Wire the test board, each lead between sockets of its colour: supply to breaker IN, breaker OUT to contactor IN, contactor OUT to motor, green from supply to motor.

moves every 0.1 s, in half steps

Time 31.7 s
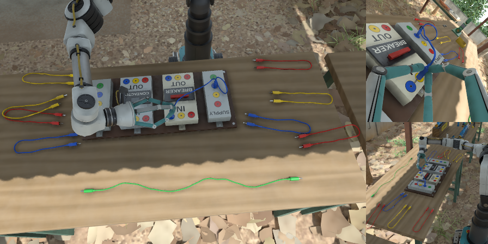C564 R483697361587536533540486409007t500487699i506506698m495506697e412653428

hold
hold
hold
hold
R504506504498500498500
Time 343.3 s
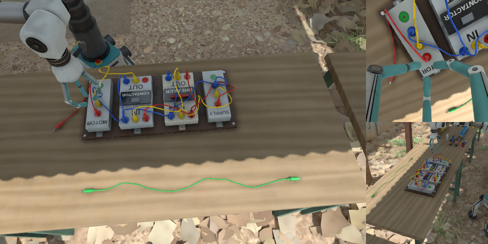C564 R412683365501600500558500418026t500481699i517510699m483510699e330621409

hold
hold
hold
hold
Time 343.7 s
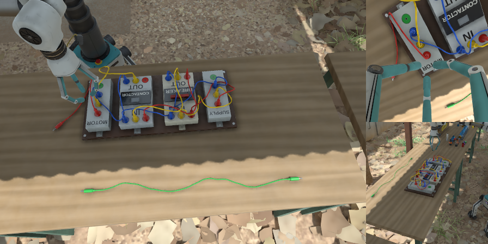C564 R412678366501600500558500419026t500481699i517510699m483510699e331619410

hold
hold
hold
R500498500
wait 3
R498498502
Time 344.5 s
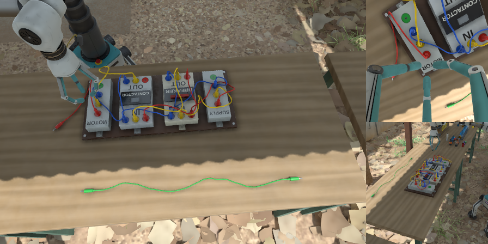C564 R412678365500600500558500418026t500481699i517510699m483510699e332619410

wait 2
B504499500
B514495500
B528490501
B541485501
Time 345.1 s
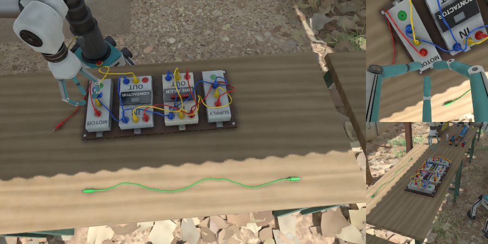C564 R415677361501600500558499419026t500481699i517510699m483509699e335619405

B551481501
R498500500 B557479501
B557480501
B552482501
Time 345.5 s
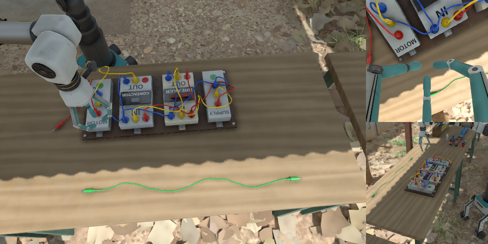C564 R427679339501600500558500419026t500481699i517510699m483509699e346619384

B542486501
B529490501
B514495501
hold
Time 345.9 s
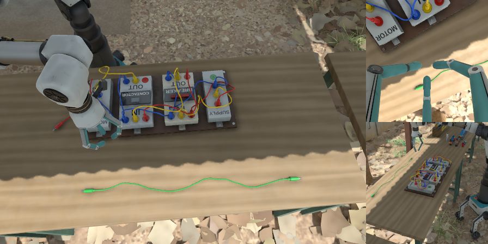C564 R435679327500600500558500419026t500481699i517510699m483509699e354619372

hold
hold
hold
hold
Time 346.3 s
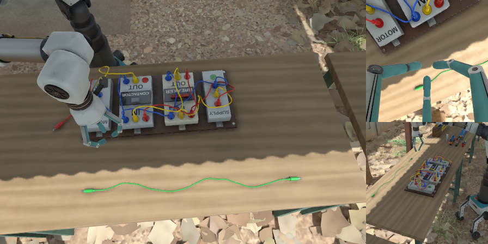C564 R435678328500600500559500419026t500481699i517510699m483509699e354619372

hold
hold
hold
hold
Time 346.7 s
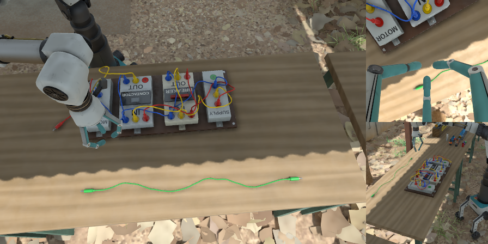C564 R434678328500600500558500419026t500481699i517510699m483509699e353619372

R471498520500498500500
R441500538500496500500
R402500559500492500500
R375500575500486500500
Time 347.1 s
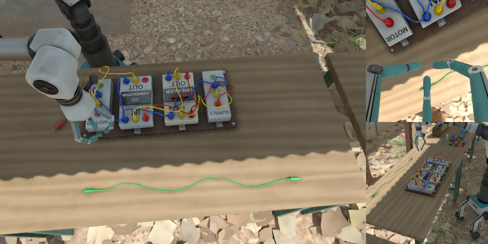C564 R426679333500600500560500420026t500481699i517510699m483509699e345620371

R360502586500484500500
R352502591500480500500e337522516
R348504593500480500500
R349506595502478502500
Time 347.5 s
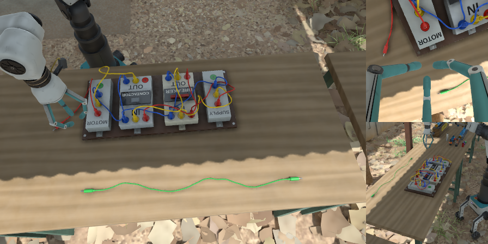C564 R404679346501600499568498427026t500481699i517510699m483509699e319624373

R351518595502478502500
R356534591502478502500
R375566577502480502500
R396594564502480502500
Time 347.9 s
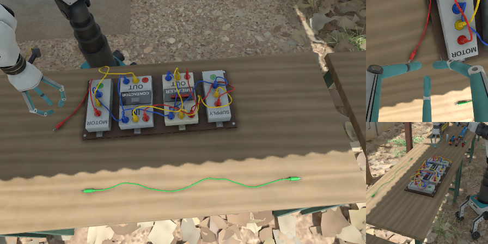C564 R382686360501600499576499435026t500481699i517510699m483509699e297630381

R431614545502484502500
R460618529502488502500
R479606518500492502500
R489586509
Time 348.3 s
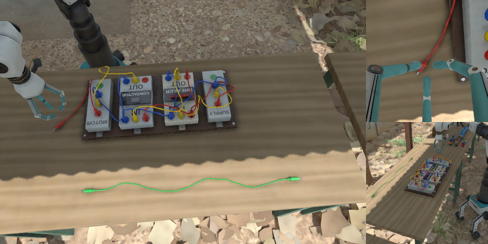C564 R376703364500600500580500440026t500481699i517510699m483509699e287635386

R494556506
hold
hold
hold
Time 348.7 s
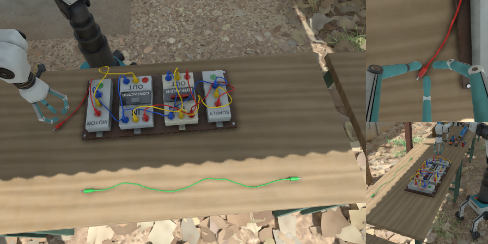C564 R375709364500600500580500440026t500481699i517510699m483509699e286636387

hold
R500498502
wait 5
R499512492
R497526480
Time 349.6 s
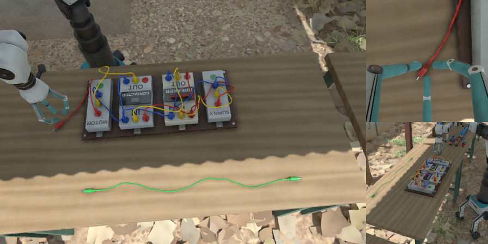C564 R375710364500600500580500440026t500481699i517510699m483509699e286636387

R494542472500498500500
R494548472
R495546482
R497540490
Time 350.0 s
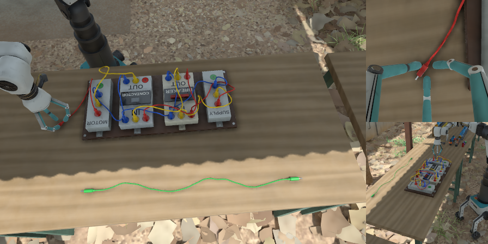C564 R374717359500600500581500441026t500481699i517510699m483509699e287637387

R498534498500500498500
R498530502
hold
hold
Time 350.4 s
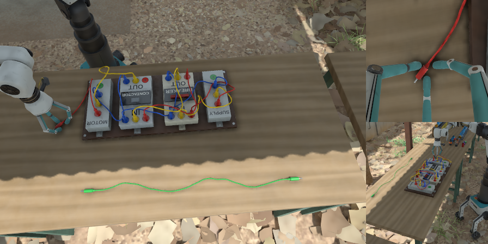C564 R374720359501600500581499441026t500481699i517510699m483509699e287637387

Rt500504501i497498501m503498501
hold
Ri496498500m504498500
R500512502t500506500i495497500m505497500
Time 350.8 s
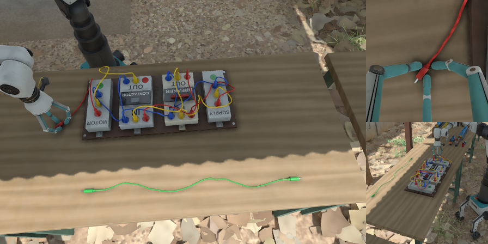C564 R374720359500600500581500441020t500482700i514508700m486508699e287637387

Ri495497500m505497500
Rt500506500i496498500m504498500
Ri495497500m505497500
Rt500506500i495497500
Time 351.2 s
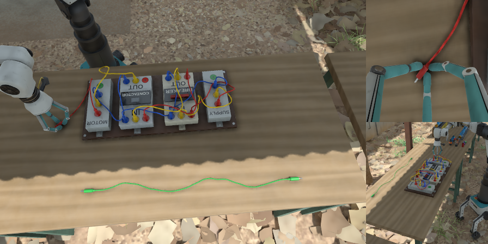C564 R374720359500600500581500441013t500483700i509505700m490506700e287637386

Rt500503500i496497500m500499500
Rt500504499i497498499m503498499
Rt500510496i490494495m510494495
Rt500516494i484491492m517490492
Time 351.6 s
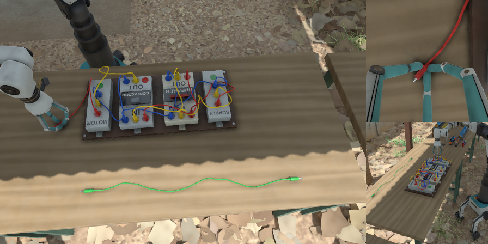C564 R374720359500600500581500441008t500483699i506504699m494504699e287637386

Rt500518494i482490491m516490492
Ri484490492
Rm514490494
Ri484489493
hold
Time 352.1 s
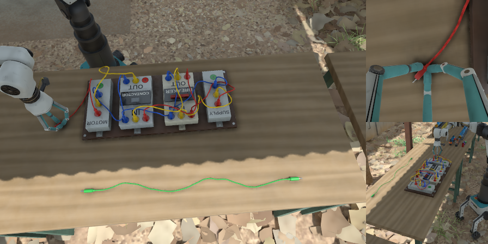C564 R374720359500600500581500441005t500485698i505503698m496504698e287637386

hold
R502476502
R504442504500496500500
R515402509496478504500
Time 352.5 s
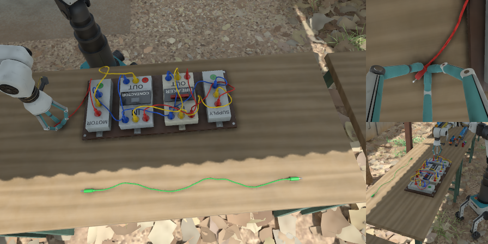C564 R374717359500600500581500442005t500486698i505504699m495504698e287637386

R524374520493454509500t500511498i490491495m509491496
R536368527491428515500
R546374531489410521500t500511497
R557390536490398525500t500513495i488490494m511491494
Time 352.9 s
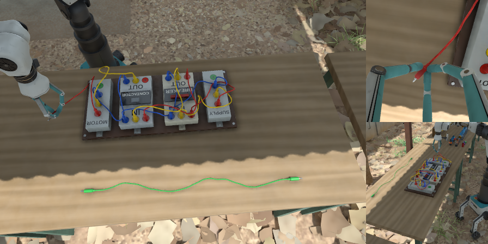C564 R378700361495600496595503468006t500485700i505503699m495504699e292634383

R567408543490392529500t500512496i490491495m509492496e601470452
R578430548492388531500e613464456
R584446552493388535500
R586462554495388536500e626460465
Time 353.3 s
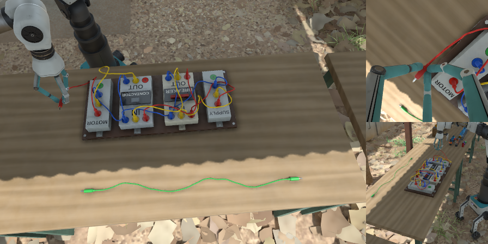C564 R390687368484597484593521531005t500485699i505504699m495504699e309629375

R586474556495388538500
R586484556495388540500
R584488556495390542500
R582492556495392546500t500513496i490490495m509491495e630372517
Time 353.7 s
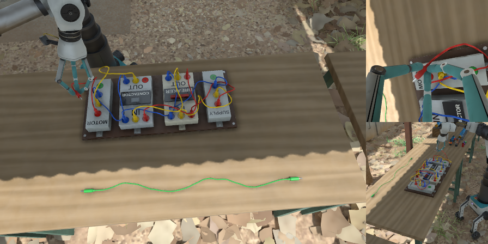C564 R403684375477592470554538575005t500485699i505504699m495504699e330624371

R580494554494394549500t500514495i488489493m511490494e627338535
R578494552492396551500t500516495i486488493m513488493e632320554
R576494551490396555500t500516494i485487492m514488493e637356560
R572496549490402557500e632414554
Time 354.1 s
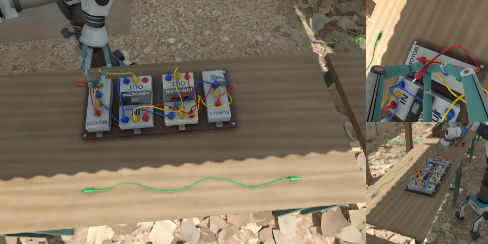C564 R416683381474584453496548588005t500485699i505503698m495504698e351602377

R574498549488406559500e637438560
R576498551486410561500e639446570
R576498553485412563500e638456576
R578500556483418565500e641460590
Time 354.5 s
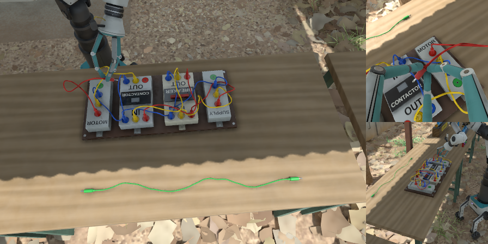C564 R427682387475572435442543569005t500485699i505503698m495504698e373592386

R580502556481422570500e642468602
R582504558479426572500e642484610
R586508558477430574500e639490624
R591518560475436574500e638504636
